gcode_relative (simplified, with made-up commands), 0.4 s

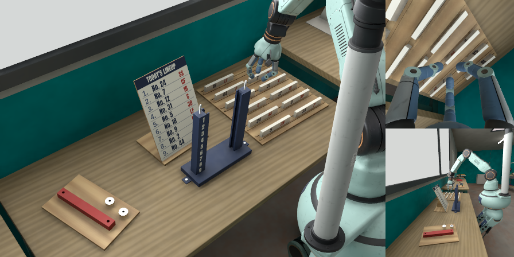R 497 -182 126, 12 11 -99, 96 24 15, 31, tips 0 -23 147, 20 12 146, -20 12 146. Base. Camera -317 796 1036, 55 -47 -69, -62 -78 3

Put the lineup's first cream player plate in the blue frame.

G91 G1 X53.7 Y29.0 Z-21.7 A-4.8 B6.1 C-11.6 S33.0
